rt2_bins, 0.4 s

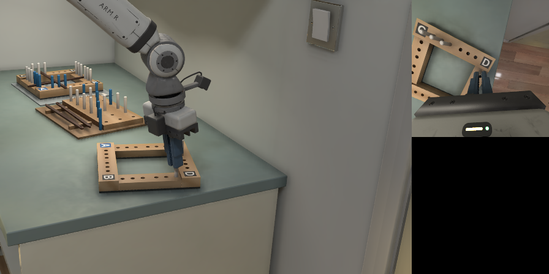R 628 -98 861, 17 3 -98, 18 -98 0, 6. Base. Camera 107 -962 1303, 53 77 -36, 83 -55 5

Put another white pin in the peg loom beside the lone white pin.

0 128 128 130 128 127 128 214 128 128 128
